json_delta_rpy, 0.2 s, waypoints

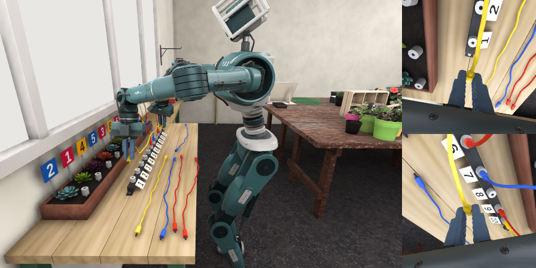R 428 -91 135, 7 -28 -96, 95 -28 15, 11. L 484 315 139, 2 23 -97, -100 4 -1, 11. Base. Camera 241 1014 466, -2 -94 -33, -100 2 1

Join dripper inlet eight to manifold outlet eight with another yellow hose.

{"right": {"position": {"x": 6.4, "y": -16.9, "z": 4.9}, "rotation": {"roll": 7.8, "pitch": -3.1, "yaw": -3.7}, "grip": 0.00}, "left": {"position": {"x": 18.0, "y": -48.7, "z": 7.9}, "rotation": {"roll": -8.3, "pitch": 0.2, "yaw": 0.6}, "grip": 0.00}, "base": {"forward": 0.0, "left": -0.1, "turn_left": 0.0}}
